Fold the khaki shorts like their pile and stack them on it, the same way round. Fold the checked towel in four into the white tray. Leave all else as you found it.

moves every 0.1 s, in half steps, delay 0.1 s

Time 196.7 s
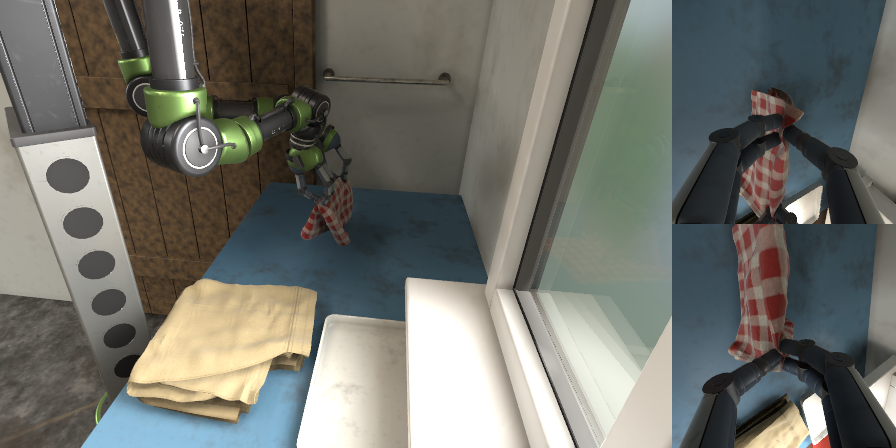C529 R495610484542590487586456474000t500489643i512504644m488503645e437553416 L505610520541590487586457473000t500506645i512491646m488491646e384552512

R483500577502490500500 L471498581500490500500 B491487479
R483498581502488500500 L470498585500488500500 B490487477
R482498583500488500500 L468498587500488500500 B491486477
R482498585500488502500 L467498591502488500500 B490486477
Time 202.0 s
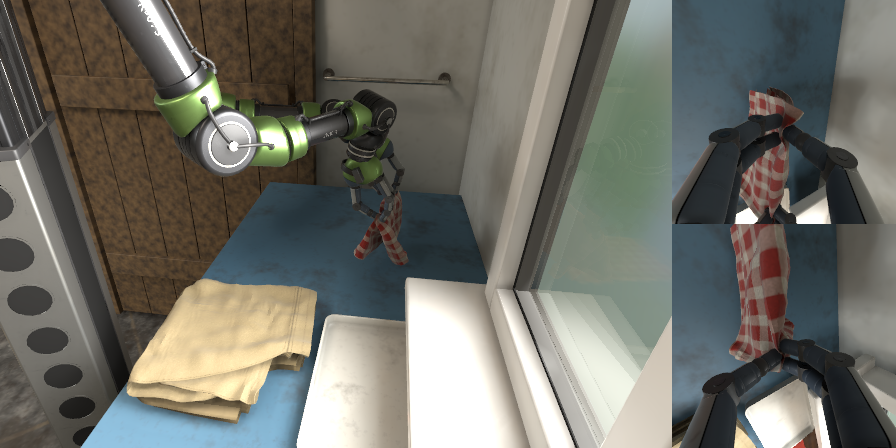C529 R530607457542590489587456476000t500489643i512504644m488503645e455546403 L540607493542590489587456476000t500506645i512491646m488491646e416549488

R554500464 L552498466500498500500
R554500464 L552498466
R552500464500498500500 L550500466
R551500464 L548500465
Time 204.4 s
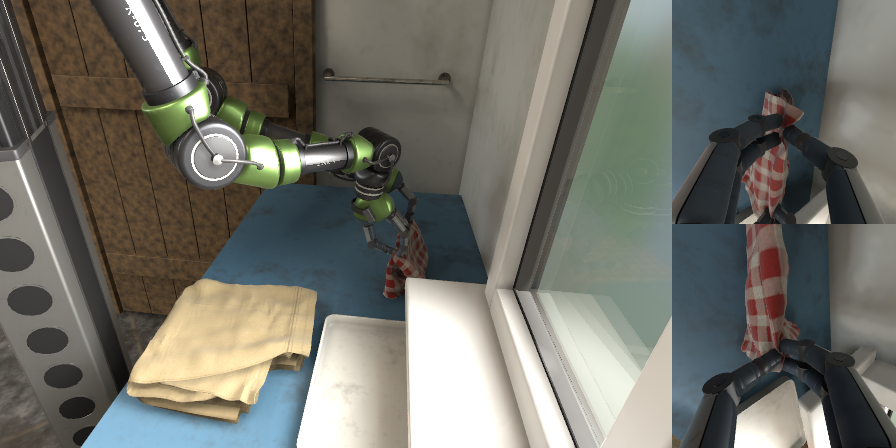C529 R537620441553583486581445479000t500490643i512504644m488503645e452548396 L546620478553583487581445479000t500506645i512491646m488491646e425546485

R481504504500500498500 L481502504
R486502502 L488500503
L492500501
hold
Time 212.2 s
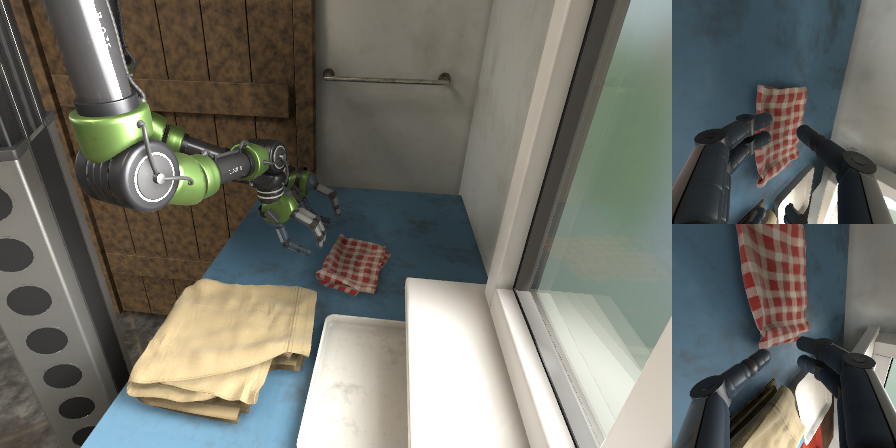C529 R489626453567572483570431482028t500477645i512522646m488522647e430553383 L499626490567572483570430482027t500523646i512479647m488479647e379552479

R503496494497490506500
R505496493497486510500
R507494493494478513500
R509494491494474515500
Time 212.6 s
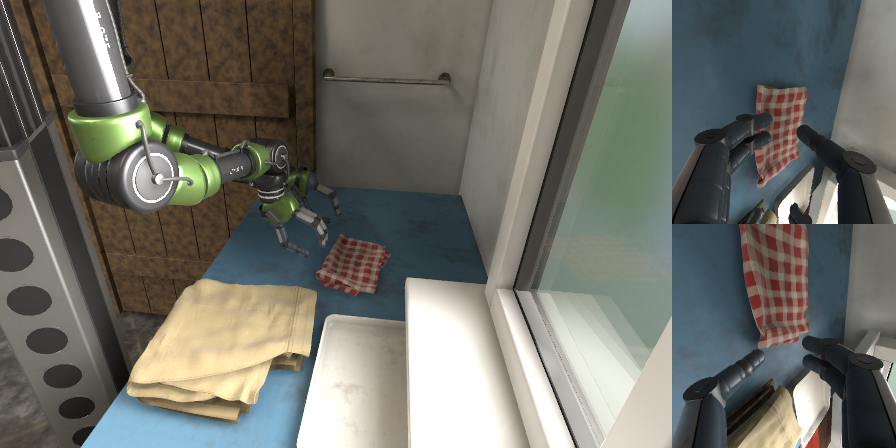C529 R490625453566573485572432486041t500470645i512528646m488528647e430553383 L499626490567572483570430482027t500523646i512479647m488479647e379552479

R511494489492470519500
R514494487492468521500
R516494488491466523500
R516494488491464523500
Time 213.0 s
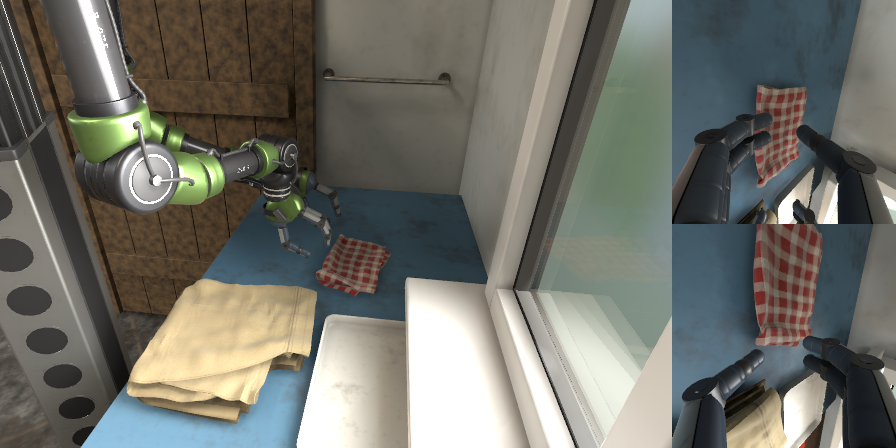C529 R491625452560579492579439500042t500470645i512529646m488529647e430553383 L499626490567572483570430482027t500523646i512479647m488479647e379552479

R516494488491464523500
R516494488491464523500
R517496490491464523500
R517496490491464523500
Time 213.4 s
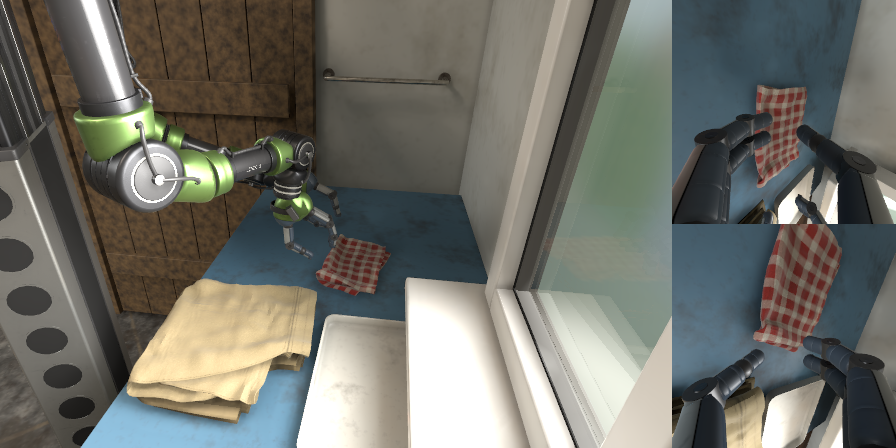C529 R494624450551586499585450519042t500470645i512529646m488529647e432553384 L499626490567572483570430482027t500523646i512479647m488479647e379552479

R517498490491464523500
R517498490492464521500
R517498490492464519500
R517498492492462517500
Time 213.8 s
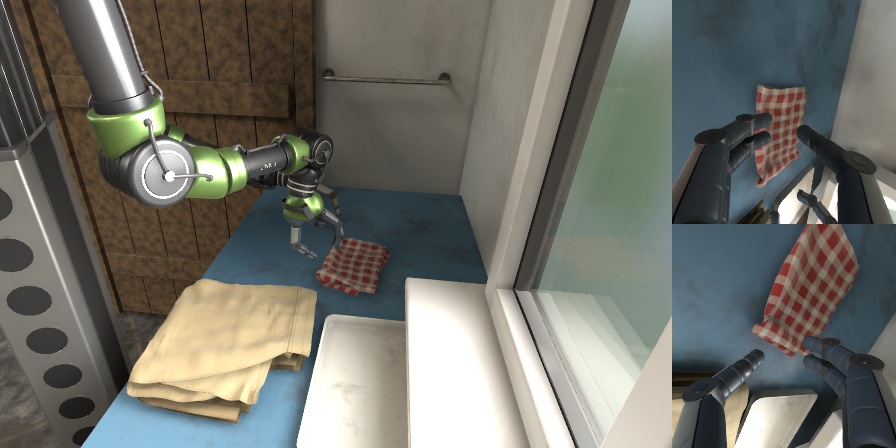C529 R497624449539592504584463538042t500470645i512529646m488529647e435552388 L499626490567572483570430482027t500523646i512479647m488479647e379552479

R517500492492462515500
R517502492492460513500
R519502492492460513500
R517502492492460513500
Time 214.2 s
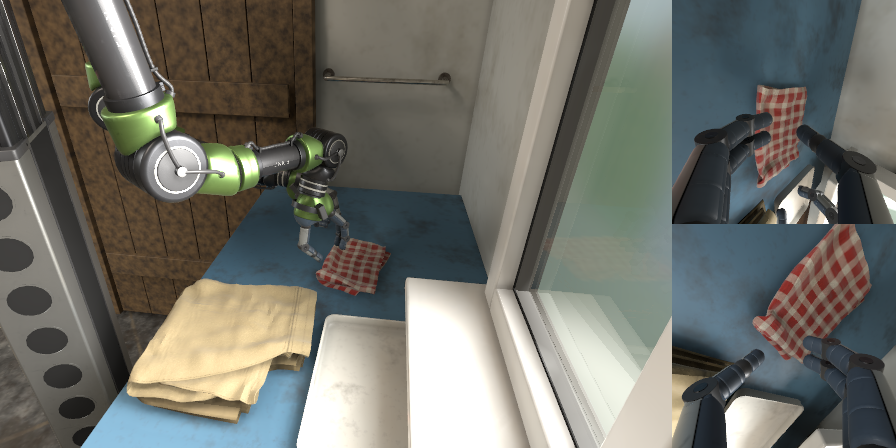C529 R499624448529595507577472557042t500470645i512529646m488529647e439552391 L499626490567572483570430482027t500523646i512479647m488479647e379552479

R519504492495460511500
R519504492495458511500
R519506492495458511500
R519506494493458511500
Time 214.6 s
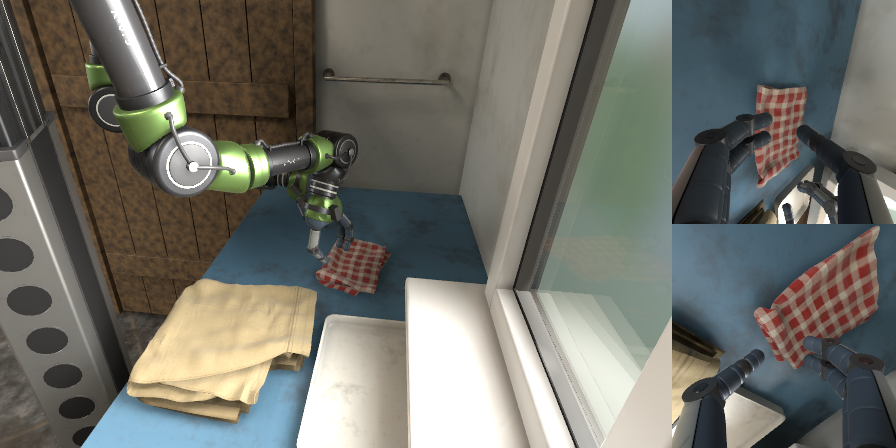C529 R502625447521597510564479574042t500470645i512529646m488529647e442551394 L499626490567572483570430482027t500523646i512479647m488479647e379552479

R519508494493460511500
R519508494493460511500
R519508494495460511500
R517508494495462511500
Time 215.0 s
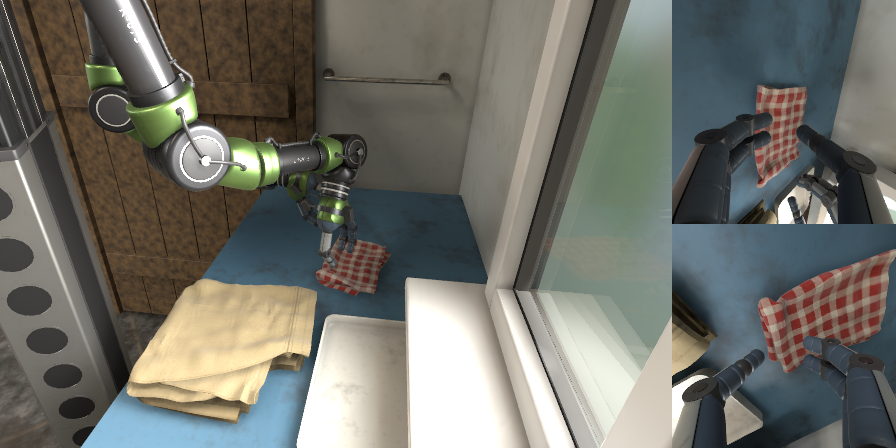C529 R505626446512599510547486587042t500470645i512529646m488529647e446550397 L499626490567572483570430482027t500523646i512479647m488479647e379552479

R515508496495468509500
R513508495495474507500
R508504497497482506500
R504504498498488504500
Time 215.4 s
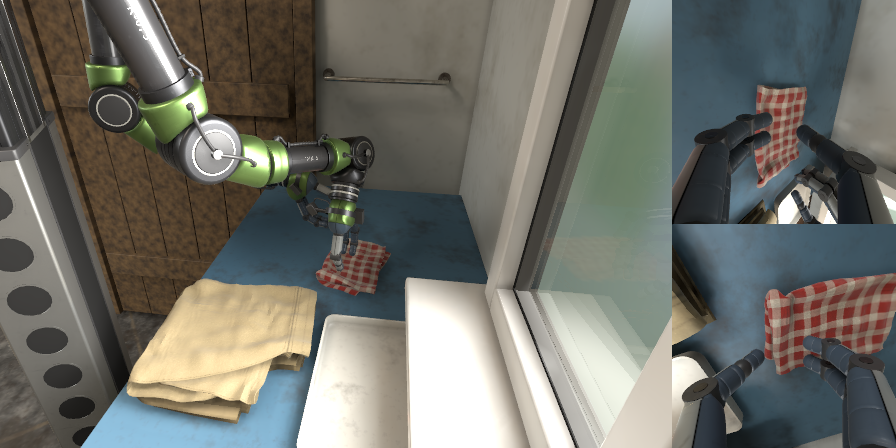C529 R508628445504600508530491595042t500470645i512529646m488529647e450548400 L499626490567572483570430482027t500523646i512479647m488479647e379552479

hold
hold
R500498500
hold
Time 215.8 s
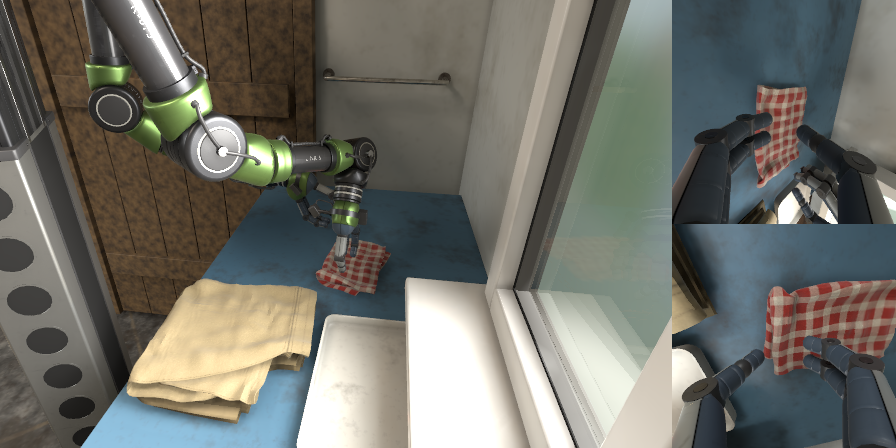C529 R509629445502600507525492597042t500470645i512529646m488529647e451548401 L499626490567572483570430482027t500523646i512479647m488479647e379552479

hold
R500498498502502500500t500495500i500505500m500505500
R500500496502506500500
R503500494500514500500
R503502492500522500500
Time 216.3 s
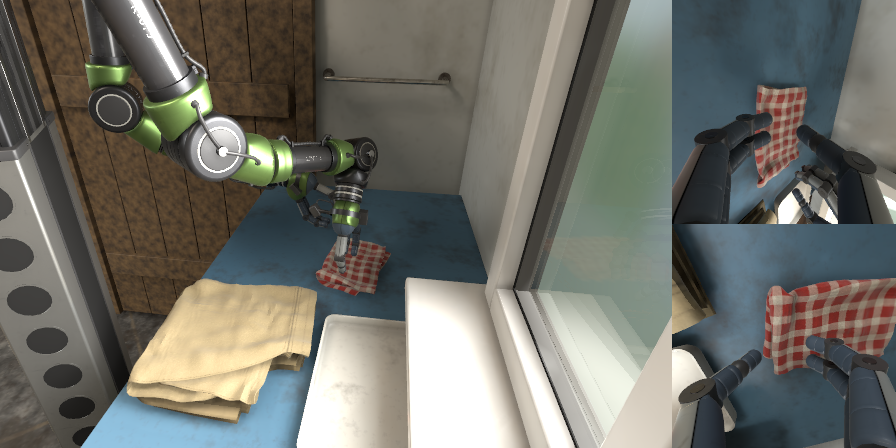C529 R509628445502600508527492596050t500466645i512532646m488532647e451548401 L499626490567572483570430482027t500523646i512479647m488479647e379552479

R505502491500532500500
R505504489502538500500m500501500
R510504487500544498500
R510504485500546498500
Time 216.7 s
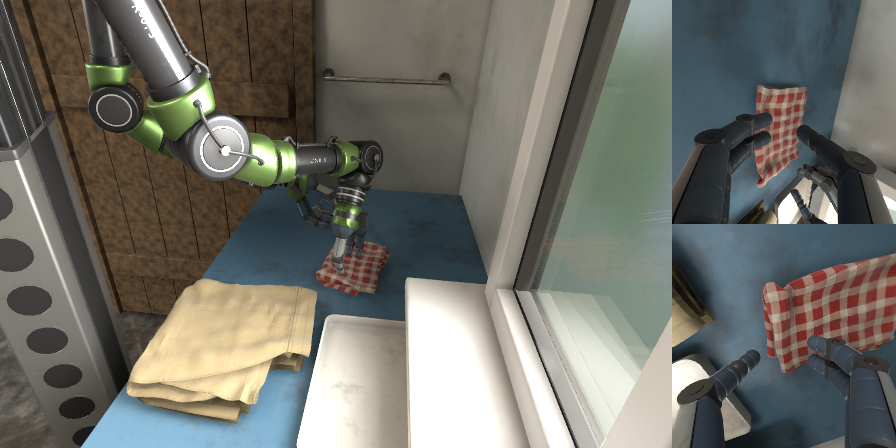C529 R510629444503600508542492590052t500465645i512533646m488533647e453547401 L499626490567572483570430482027t500523646i512479647m488479647e379552479

R512504487500546498500
R510504487502546500500
R509506489502546500500
R509506489502546500500
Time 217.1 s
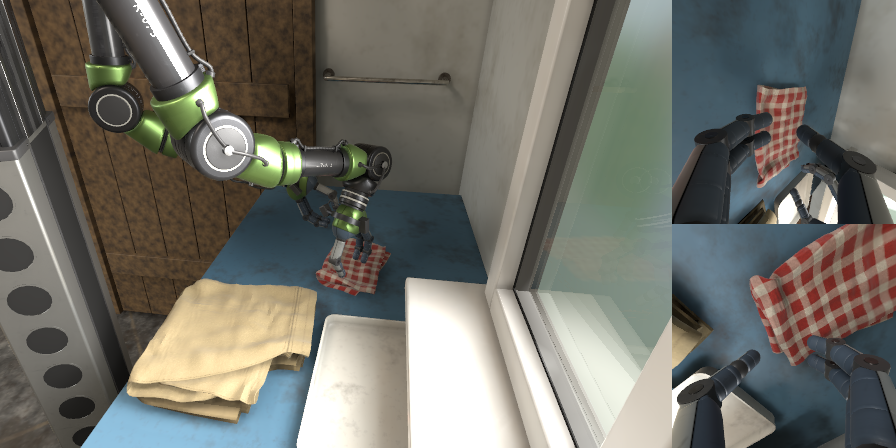C529 R512630442506600507564491576052t500465645i512533646m488534647e455547401 L499626490567572483570430482027t500523646i512479647m488479647e379552479

R511506489502548498500
R511506489500546500500
R511508489500546500500
R511508489500546502500
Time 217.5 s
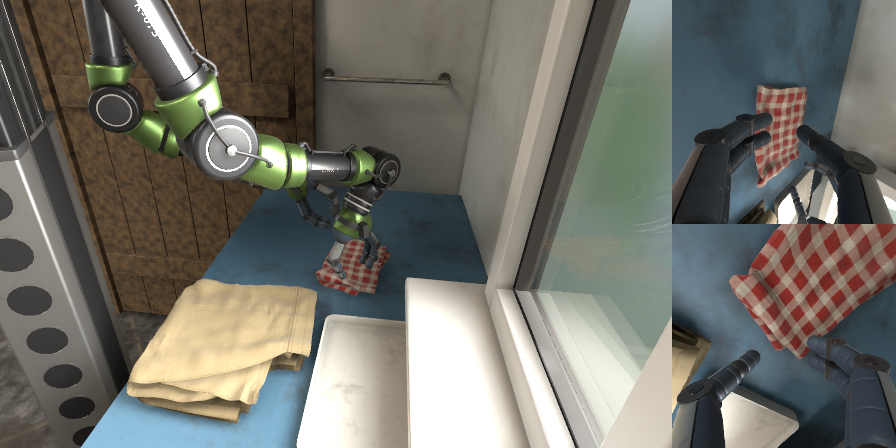C529 R514631440508600505581490557052t500465645i512533646m488534647e457546400 L499626490567572483570430482027t500523646i512479647m488479647e379552479

R511508489500546504500
R511508489500548504500
R513508491500546504500
R513510491500546504500
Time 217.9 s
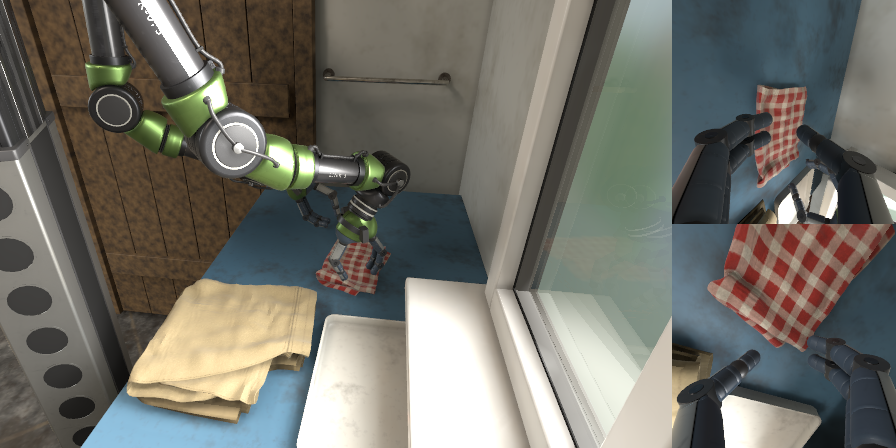C529 R516633439507600503593492535052t500465645i512533646m488534647e460545400 L499626490567572483570430482027t500523646i512479647m488479647e379552479

R513512491500546504500
R513512491500546504500
R513512491500546504500
R511512493500544504500
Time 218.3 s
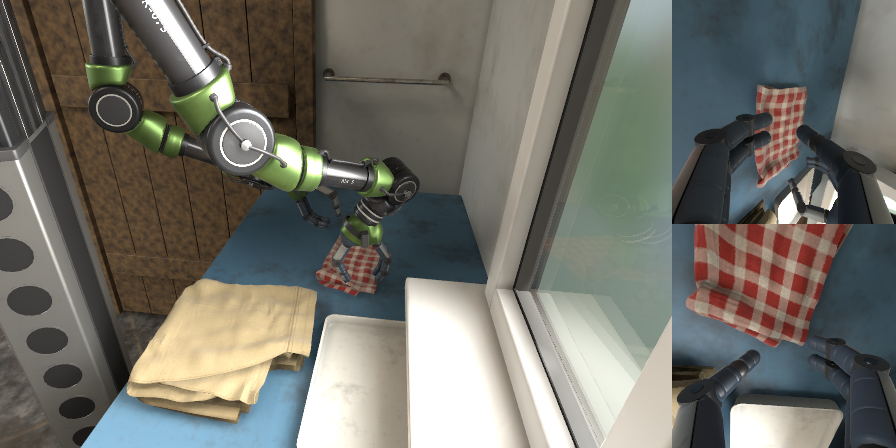C529 R519635437506600501599494510052t500465645i512533646m488534647e463544400 L499626490567572483570430482027t500523646i512479647m488479647e379552479

R511510493500540504500
R509508495500534502500
R507506495500526502500
R502504496500518502500
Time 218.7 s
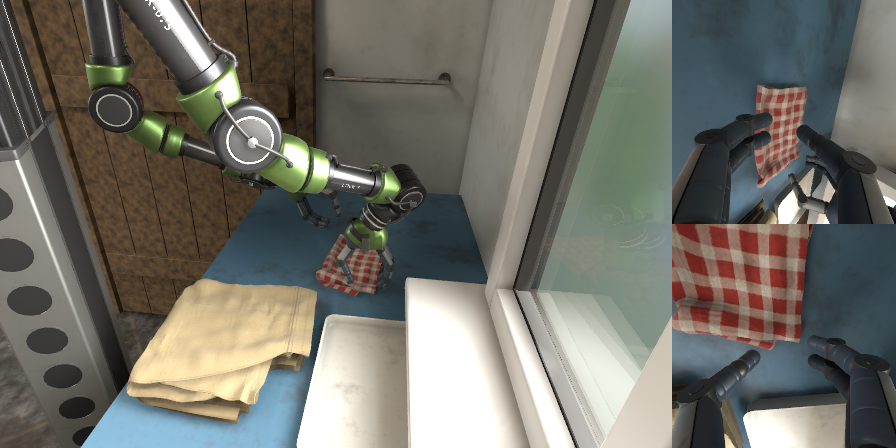C529 R520637437503600500599496488052t500465645i512533646m488534647e466543399 L499626490567572483570430482027t500523646i512479647m488479647e379552479

hold
hold
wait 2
R500506500t500501500i500499500m500499500
R500512500t500507499i500495499m500494499
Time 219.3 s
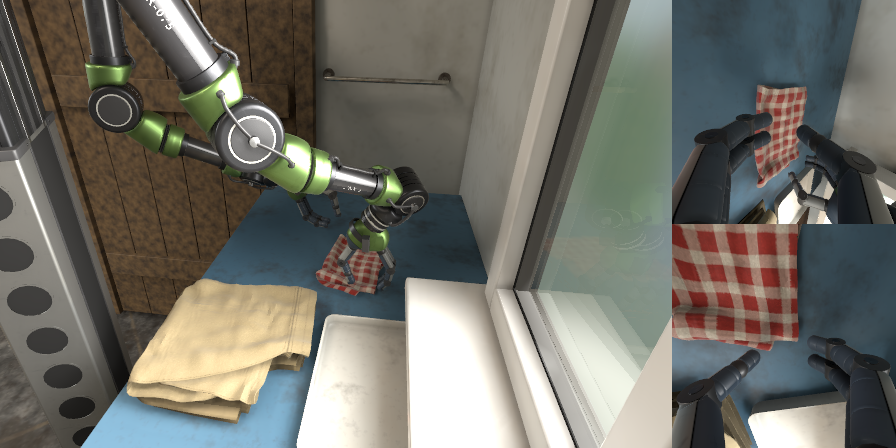C529 R521637436503600499598497482052t500465645i512533646m488534647e467542399 L499626490567572483570430482027t500523646i512479647m488479647e379552479

R500518500t500502500i500499500m500498500
R500518500t500508499i500494499m500494499
R500520500t500499501i500501501m500500501
R500520500t500499501i500500501
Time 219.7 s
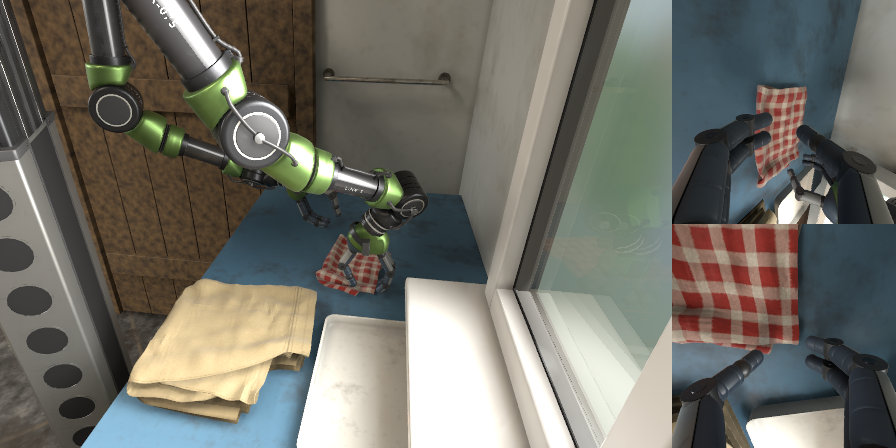C529 R521640436503600499598497483044t500469645i512531646m488530646e469541400 L499626490567572483570431482027t500523646i512479647m488479647e379552479

R500520500
R500516500t500499500
R498514498
R498510498
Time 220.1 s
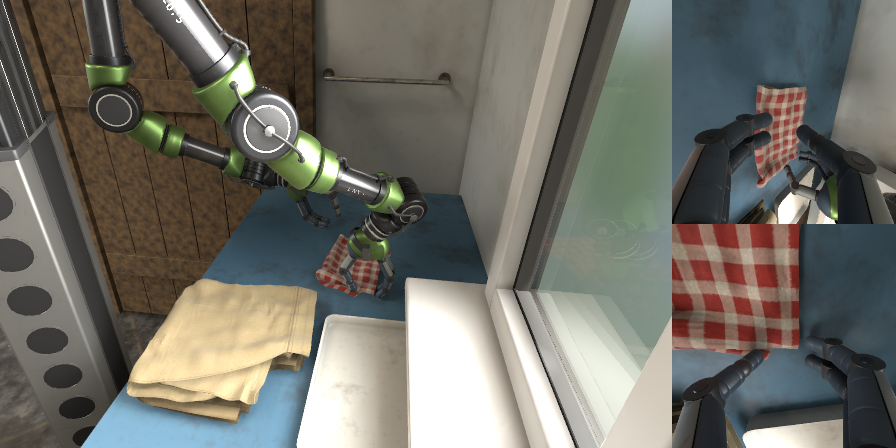C529 R521643436503600499598497483045t500469646i512531647m488531647e473539402 L499626490567572483570430482027t500523646i512479647m488479647e379552479

hold
R498508498
hold
R498506498500502498500
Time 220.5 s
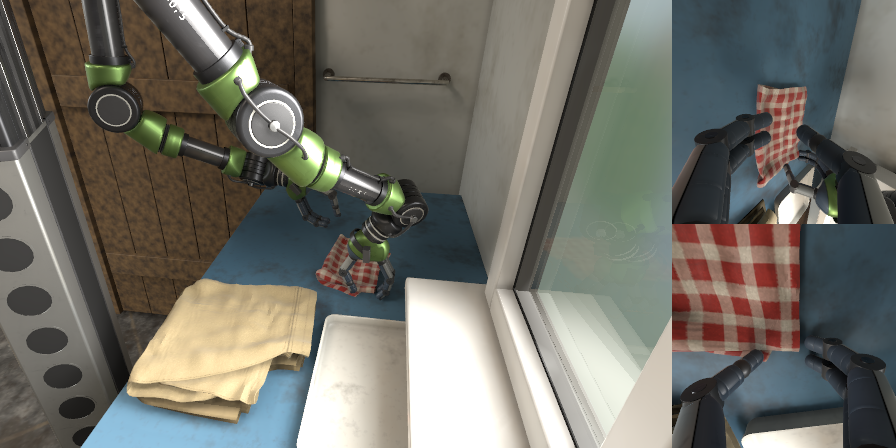C529 R521644437502600499598498483045t500469645i512531647m488531647e475538402 L498626490567572483569430482027t500523646i512479647m488479647e379552479

hold
Rt500500501
hold
hold
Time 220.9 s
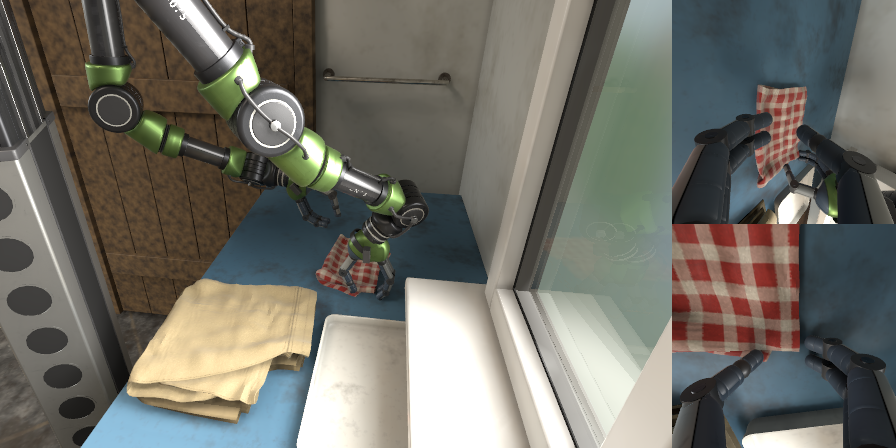C529 R521644436502600500598498482046t500468645i512531647m488531647e475537402 L499626490567572483569430482027t500523646i512479647m488479647e379552479

Rt500507501i500491500m500491500
Rt500511501i500488500m500487500
Rt500505500i500487499m500487499
Ri500498499m500498499
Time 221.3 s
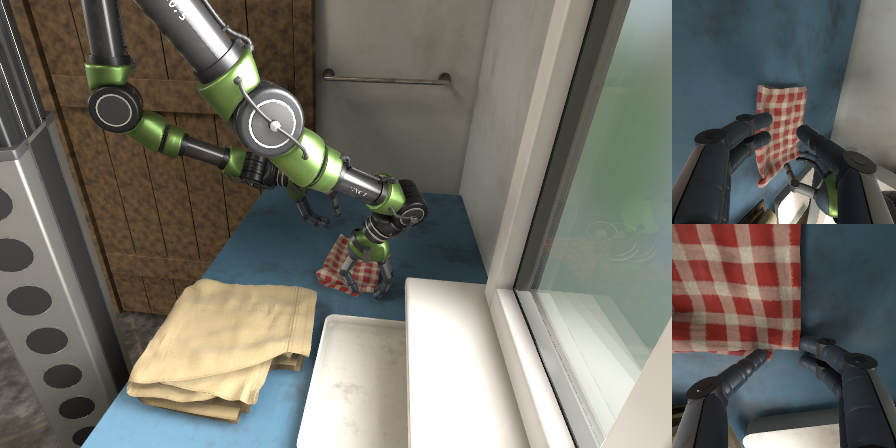C529 R521644437502600500598498482032t500474646i512523647m488522647e475538402 L498626490567572483569430482027t500523646i512479647m488479647e379552479

Rt500509498i500494498m500494498
Rt500515496i500491497m500491497
R498506498t500519494i500487496m500487496
Rm500490496
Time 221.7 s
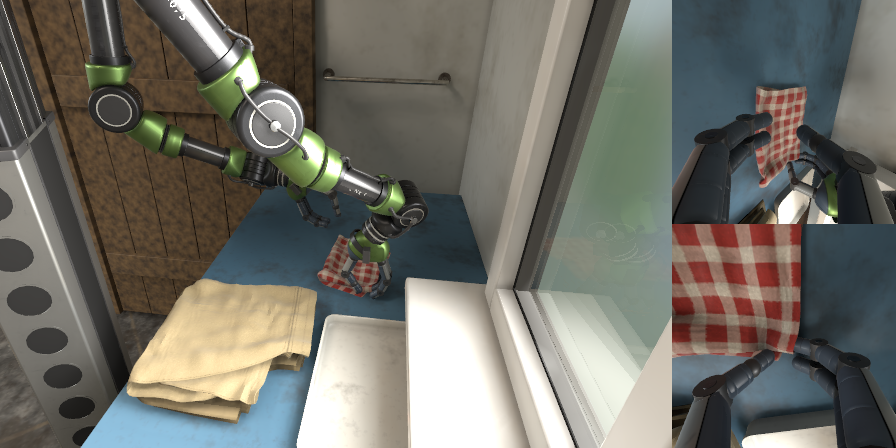C529 R521644437502600500598498482013t500484643i512514644m488513645e475538402 L499626490567572483570430482027t500523646i512479647m488479647e379552479

Rt500509497i500492498m500492498
Ri500494499m500494499
Rt500504500
Ri500495499m500496499
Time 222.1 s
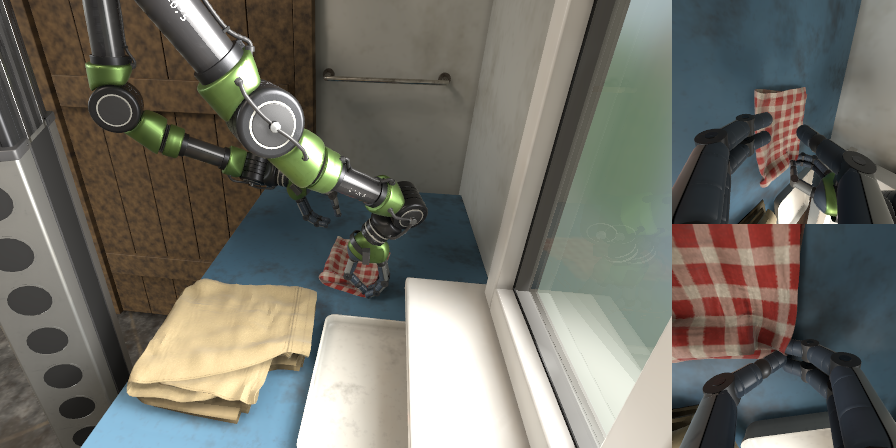C529 R522645436503600500598497482000t500494640i512507643m488504642e474538402 L499626490567572483570430482027t500523646i512479647m488479647e379552479

Rt500503500i500496499m500498500
Rt500501501i500497500m500499501
Rt500499502i500510503m500511504
Ri500509502m500508502
Rm500508501
Ri500508500m500507500
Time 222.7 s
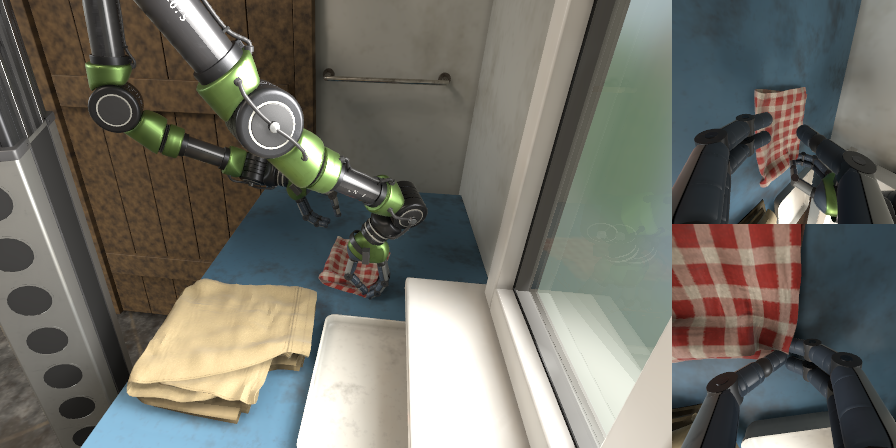C529 R521645436503600500598497482000t500494642i512512645m488510645e474538402 L499626490567572483570430482027t500523646i512479647m488479647e379552479

Ri500508501m500508501
Ri500508501m500509501
Ri500510501m500509501
Ri500510501m500510501
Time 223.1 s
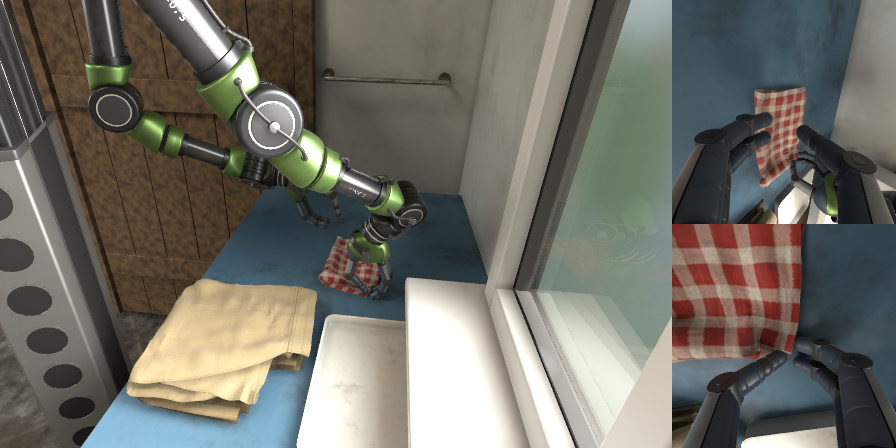C529 R521645436503600500598497482007t500495642i512519646m488518646e474538402 L499626490567572483570430482027t500523646i512479647m488479647e379552479

Ri500511501m500510501
Ri500512502m500511502
Ri500512501m500512501
Ri500513501m500512501
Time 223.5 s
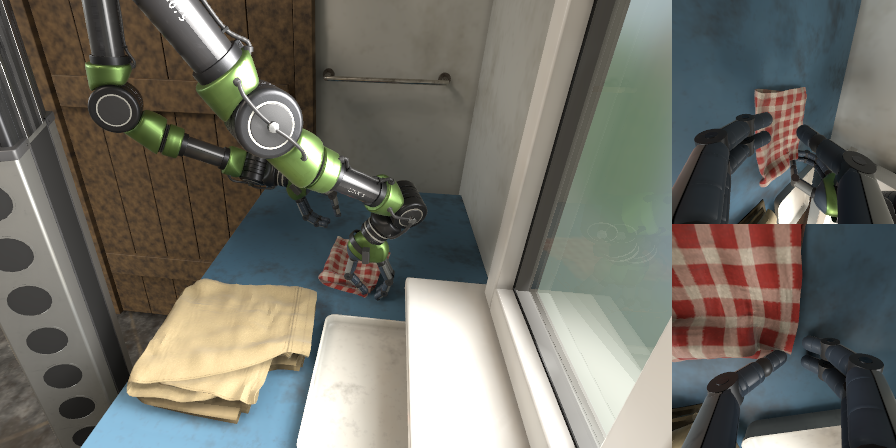C529 R521644437503600500598497482017t500494642i512529646m488527646e474538402 L499626490567572483570430482027t500523646i512479647m488479647e379552479

Ri500512501m500512501
hold
hold
R498494498
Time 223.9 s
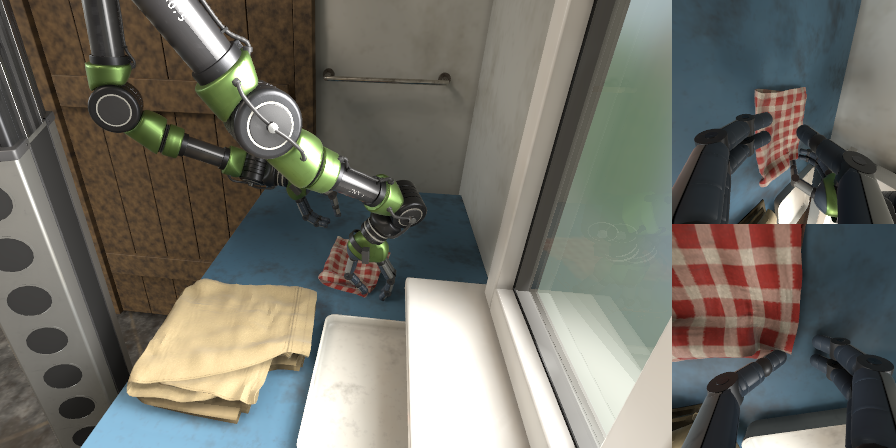C529 R521644437503600499598497482028t500494642i512540647m488537647e474538402 L498626490567572483569430482027t500523646i512479647m488479647e379552479

R498484498
R498474500500496502500
R496466500500494500500i500492499m500494499
R494466501500490500500
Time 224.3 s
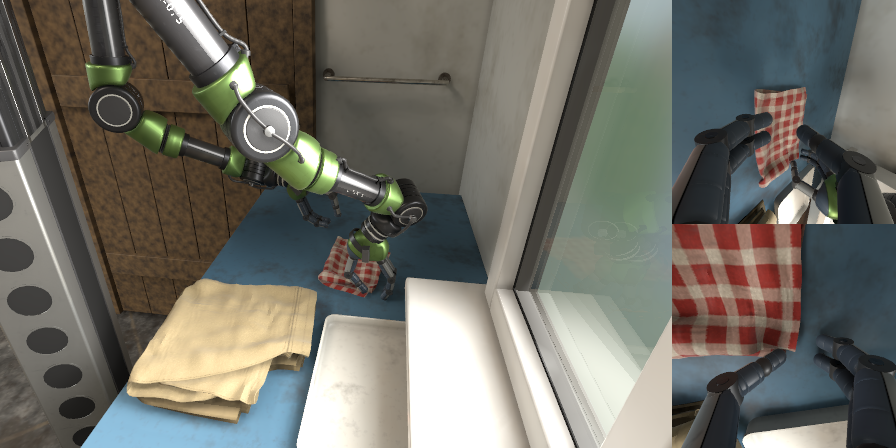C529 R521643436503600499598497482032t500494642i512543648m488541648e472539401 L499626490567572483570431482027t500523646i512479647m488479647e379552479

R492472499500486500500
R492476501500484500500
R492482501500482500500
R494484503500482500500i500499500
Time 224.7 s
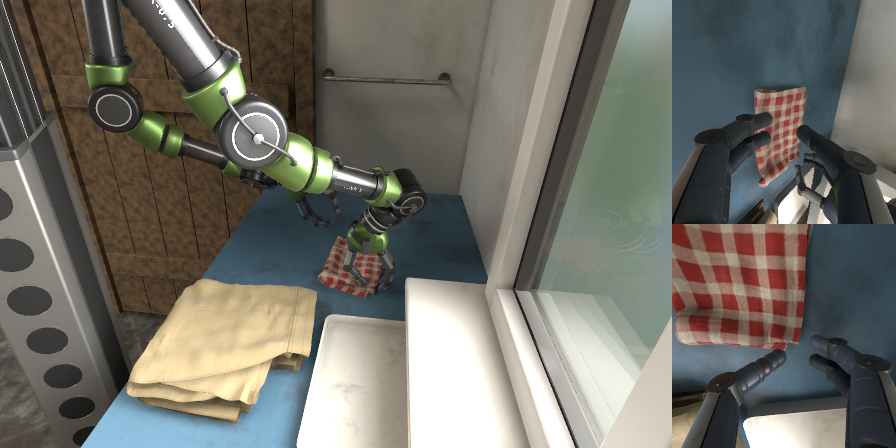C529 R521638437503600500599497489025t500494642i512535647m488535647e468542400 L498626490567572483569430482027t500523646i512479647m488479647e379552479

R493488505500484500500
R493492505500486500500
R494494503500488500500
R494496501
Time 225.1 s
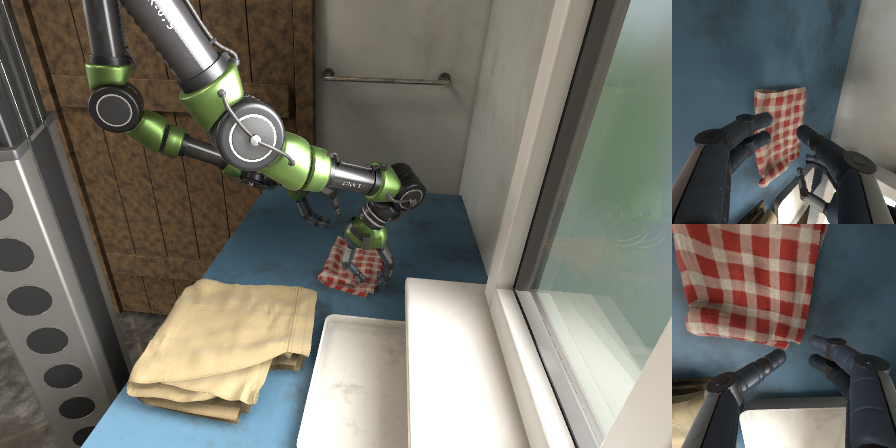C529 R520636437503600500600497498024t500494642i512535647m488535647e467542400 L499626490567572483570431482027t500523646i512479647m488479647e379552479

hold
hold
hold
R498498500500498500500t500484503i500493500m500493500
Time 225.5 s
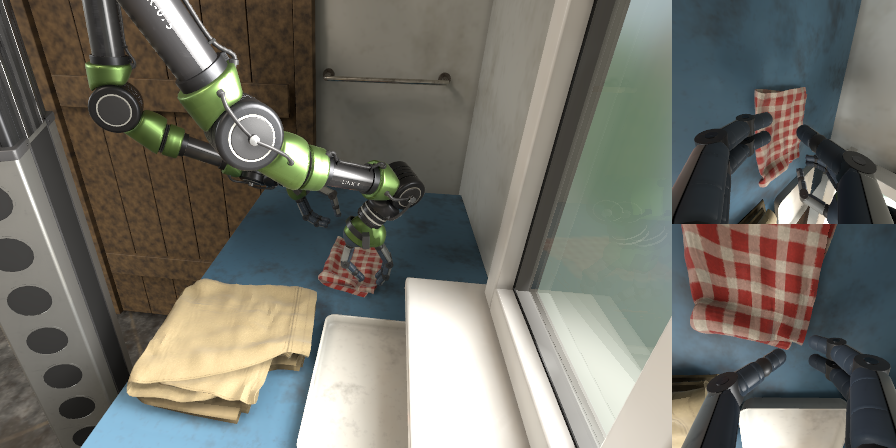C529 R519636438503600500600497501024t500494642i512535647m488535647e467542400 L499626490567572483570430482027t500523646i512479647m488479647e379552479

R498498500500494500500t500476503i500494500m500494500
R496496502500490500500
R494496501500484500500
R492494503500476498500
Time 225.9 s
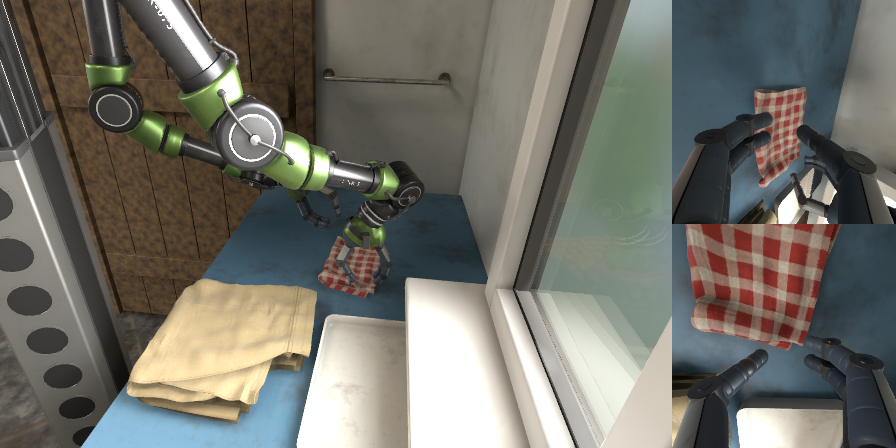C529 R519636438503600500600497504041t500472646i512529647m488529647e467542401 L499626490567572483570430482027t500523646i512479647m488479647e379552479

R489492505500470498500
R489492505500466498500
R487492505500464500500
R487492505500462500500
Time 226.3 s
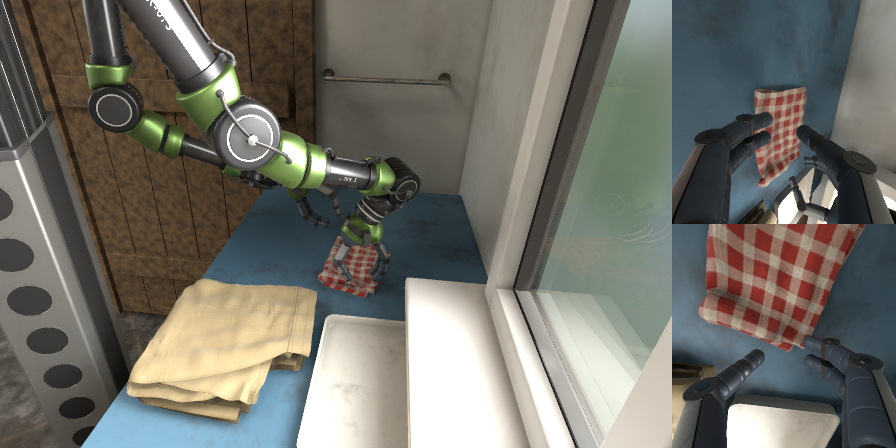C529 R518635439504600501598496520043t500470646i512529647m488529647e465543401 L499626490567572483570430482027t500523646i512479647m488479647e379552479

R489494505500462500500
R489494505500462498500
R489494505500462498500
R487496505500460498500
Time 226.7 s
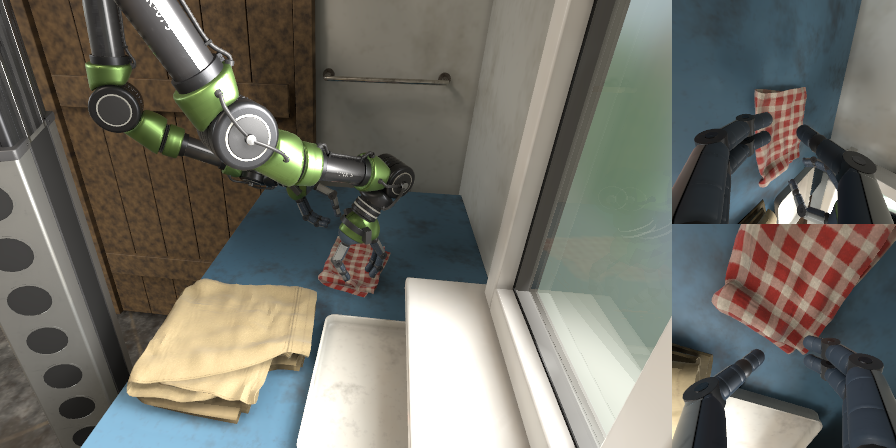C529 R516634440504600502591496540043t500470646i512529647m488529647e464543402 L499626490567572483570430482027t500523646i512479647m488479647e379552479

R489496505500460498500
R487498505500460500500
R489498505500462500500
R489498505500462500500
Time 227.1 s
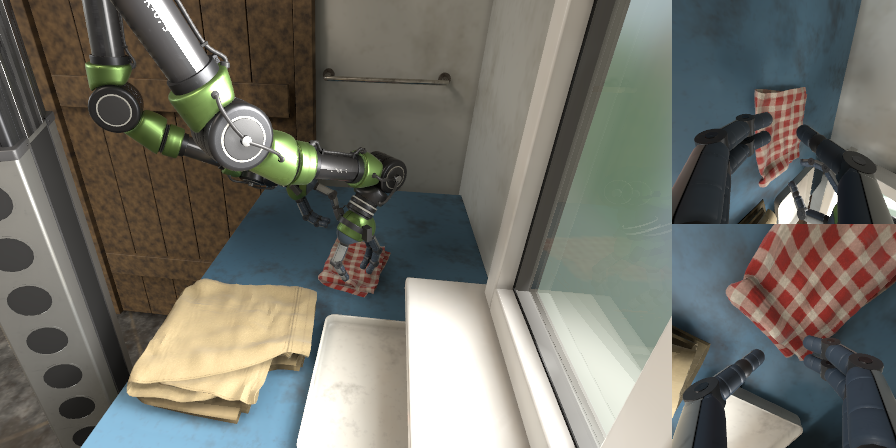C529 R515634440504600503580495559043t500470646i512529647m488529647e462544403 L499626490567572483570430482027t500523646i512479647m488479647e379552479

R489498505500462500500
R490498503500462498500
R488500503502462498500
R487502505502462498500
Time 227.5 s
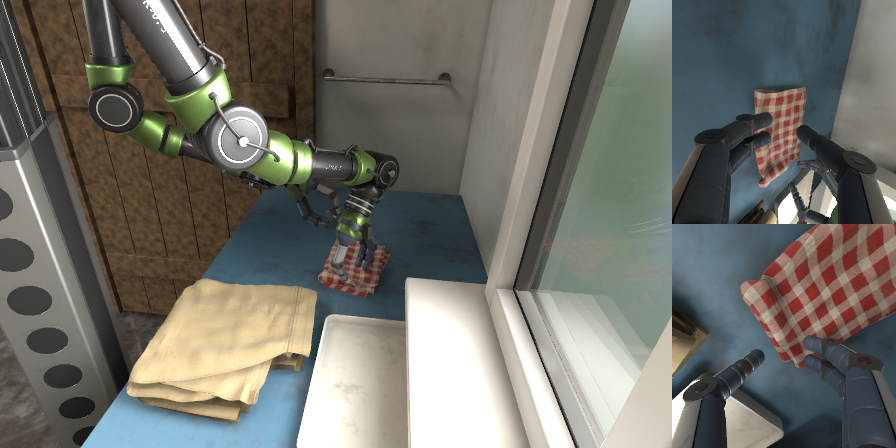C529 R513633441503600504566495575043t500470646i512529647m488529647e460544404 L499626490567572483570430482027t500523646i512479647m488479647e379552479

R489502505502460500500
R489502505500460500500
R490504503500460500500
R490506503500462500500
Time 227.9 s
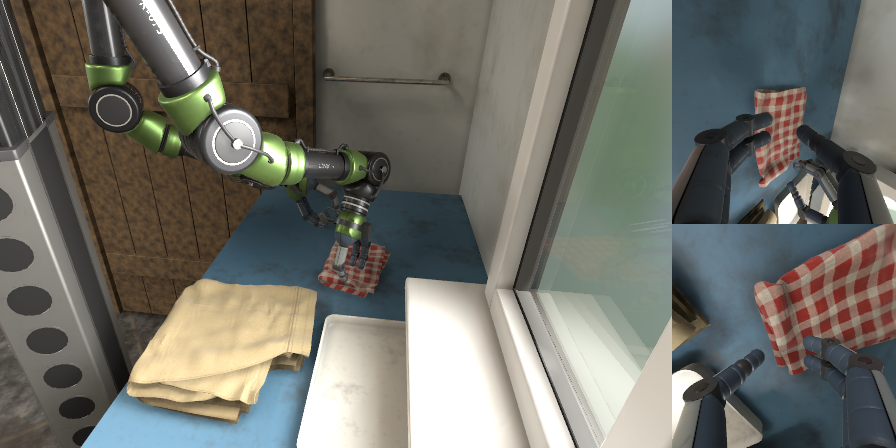C529 R512634442502600505548494587043t500470646i512529647m488529647e457545403 L499626490567572483570430482027t500523646i512479647m488479647e379552479

R492506503500462500500
R494508503500464498500
R496512502500466498500
R498526500
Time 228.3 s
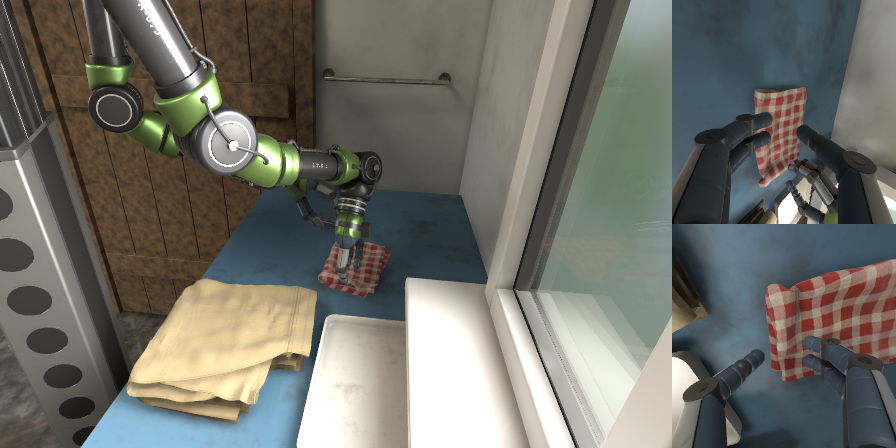C529 R510635443501600506529494595043t500470646i512529647m488529647e455546403 L499626490567572483570430482027t500523646i512479647m488479647e379552479

R498538498500486500500
R498542498
R498534500
R498524500
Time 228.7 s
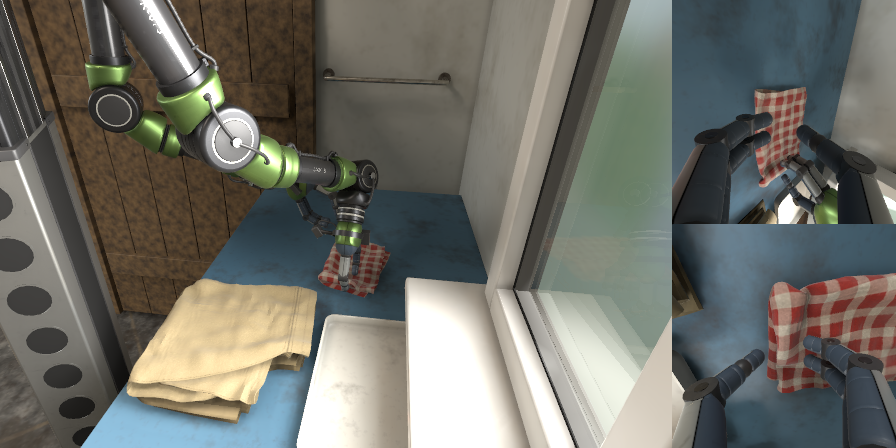C529 R510641443501600506521494598043t500470646i512529647m488529647e456545405 L499626490567572483570430482027t500523646i512479647m488479647e379552479

R498518500
R498512498
R498508498
hold
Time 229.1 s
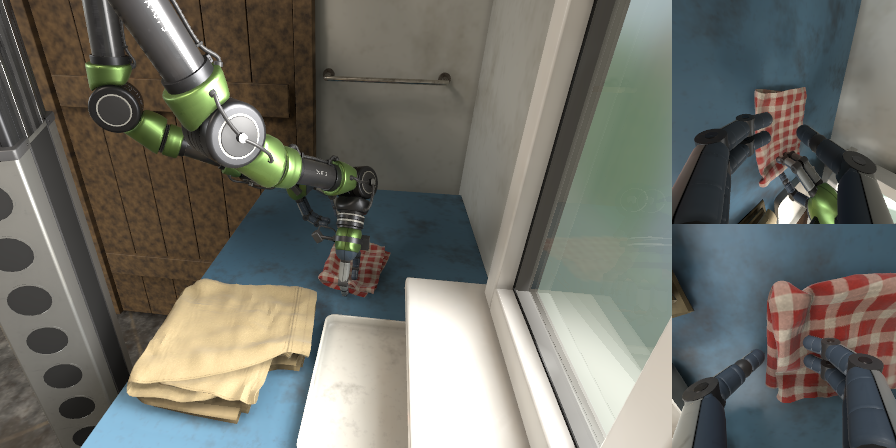C529 R510644443501600506521494598042t500470645i512529647m488529647e458544407 L499626490567572483569430482027t500523646i512479647m488479647e379552479

hold
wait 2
Rt500504501i500494500m500495500
Rt500504500
Rt500505500m500495500
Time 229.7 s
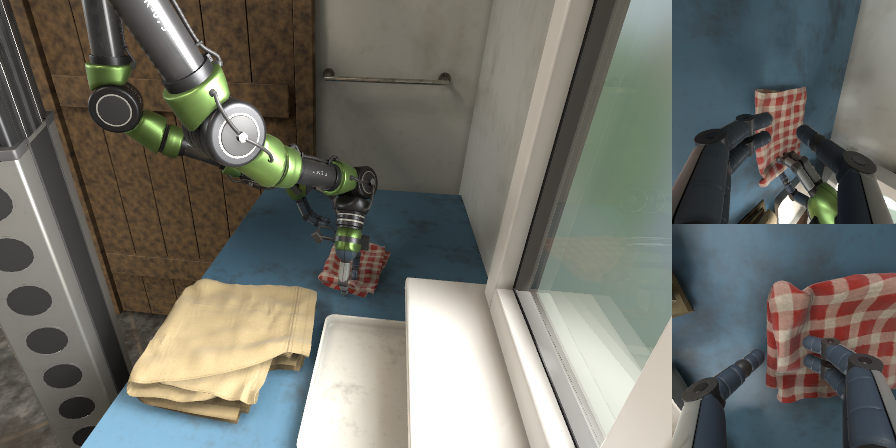C529 R510644443501600505521495598042t500470645i512528647m488528647e458544407 L498626490567572483570430482027t500523646i512479647m488479647e379552479

Rt500506500i500494500m500495500
Ri500494500m500495500
Rt500505500i500494500m500495500
Rt500505500i500494500m500495500
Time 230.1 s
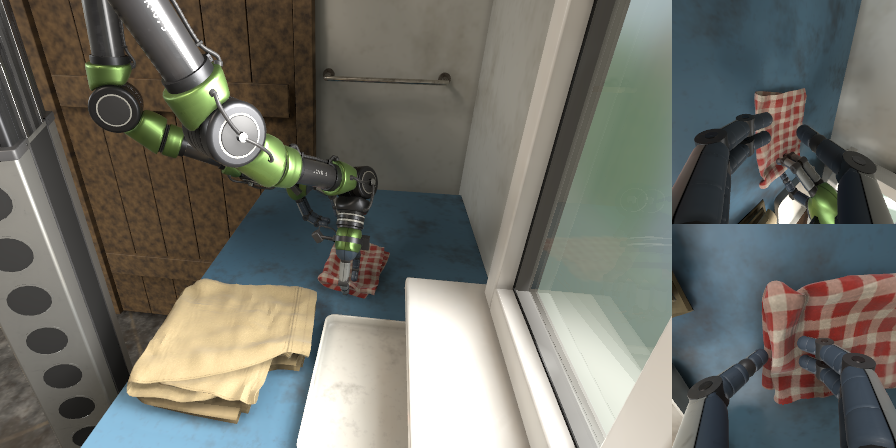C529 R510644443501600506521494598031t500475646i512522647m488523647e458544407 L499626490567572483570430482027t500523646i512479647m488479647e379552479

Rt500505500i500494500m500495500
Rt500505500i500494500m500495500
Rt500505500i500494500m500495500
Rt500505500i500494500m500495500
